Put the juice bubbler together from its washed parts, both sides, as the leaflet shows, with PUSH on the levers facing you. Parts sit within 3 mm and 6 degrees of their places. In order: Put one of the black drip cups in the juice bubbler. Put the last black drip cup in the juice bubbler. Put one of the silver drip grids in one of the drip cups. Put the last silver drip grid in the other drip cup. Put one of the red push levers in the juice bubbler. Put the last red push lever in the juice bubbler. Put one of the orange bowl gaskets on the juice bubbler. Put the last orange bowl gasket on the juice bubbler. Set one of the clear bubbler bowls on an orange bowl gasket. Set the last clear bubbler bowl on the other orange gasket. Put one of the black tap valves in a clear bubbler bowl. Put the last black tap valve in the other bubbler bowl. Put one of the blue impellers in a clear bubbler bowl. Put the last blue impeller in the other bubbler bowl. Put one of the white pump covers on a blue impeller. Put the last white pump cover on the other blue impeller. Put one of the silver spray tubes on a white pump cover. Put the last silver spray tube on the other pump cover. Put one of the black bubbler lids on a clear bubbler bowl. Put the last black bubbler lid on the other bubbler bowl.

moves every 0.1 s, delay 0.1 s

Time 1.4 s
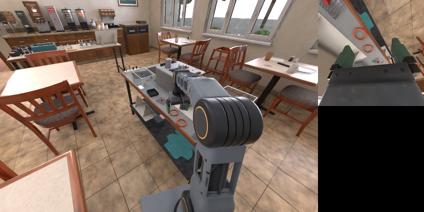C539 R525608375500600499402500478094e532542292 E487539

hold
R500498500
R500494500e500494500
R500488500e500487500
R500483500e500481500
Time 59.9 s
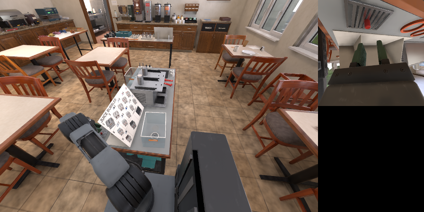C542 R389684383559576527457501590030e415600325 E417543

hold
hold
R500507499500499501500
R500514498
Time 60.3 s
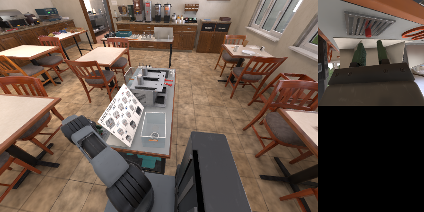C542 R389686383559576527457501590030e415601325 E417543

R500516498
R500513500
R500508500
hold
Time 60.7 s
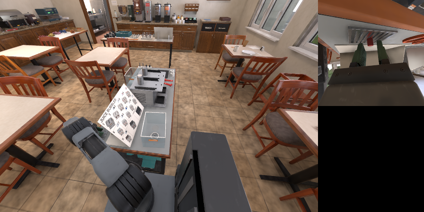C542 R389692382558576528456501590030e415605325 E417543

R500500500
R500500500500500500470
hold
hold
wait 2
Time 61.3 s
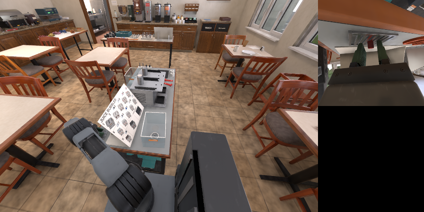C542 R389692382558576528456501590023e415605325 E417543

hold
hold
hold
R500499500
R500494500
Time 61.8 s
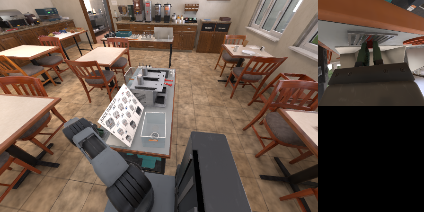C542 R390692382558576528456501590013e415605325 E417543

R500489500
R500488500
R500490500
R500493500
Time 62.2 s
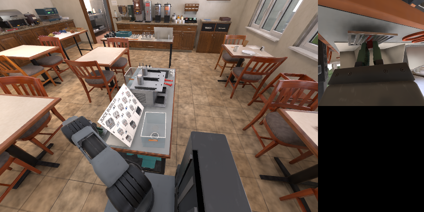C542 R389687382558577528456501590013e415601325 E417543

hold
R500500500
hold
R500498500
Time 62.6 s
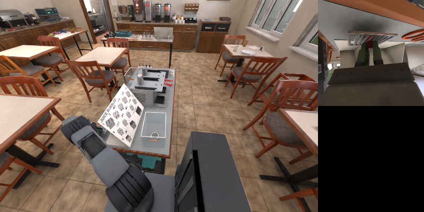C542 R389687382558576528456501590013e415601325 E417543

R501485500
R501469500500499500500
R502451501500498500500
R504440502500496500500
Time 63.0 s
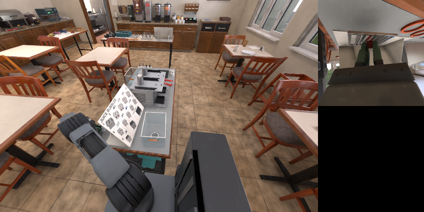C542 R390671382557577529454501589013e417591323 E417543

R505435503500495500500
R506434503500494499500
R505435502500494499500
R506434502500494499500
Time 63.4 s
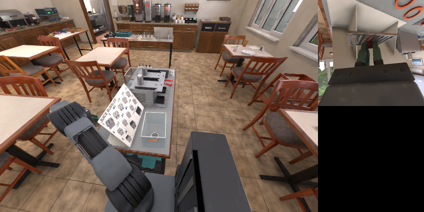C542 R392643383555576534446501584013e424572318 E417543

R512436502500493499500
R520440501501492499500
R535454500501491499500
R550470500500490499500
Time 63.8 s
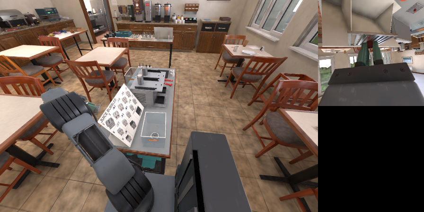C542 R404620384550576542435501576013e436556311 E417543

R560487499500489499500
R564498498501489499500
R564508498501489500500
R562515498500488500500
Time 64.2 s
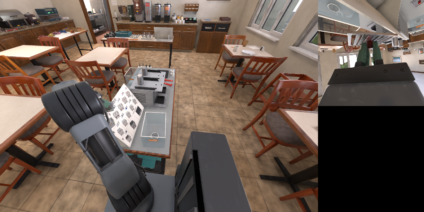C542 R432621383542575551423500564013e455544301 E417543

R557526500500486500500
R551535501500485500500
R546541502499485500500
R541541502498485500500
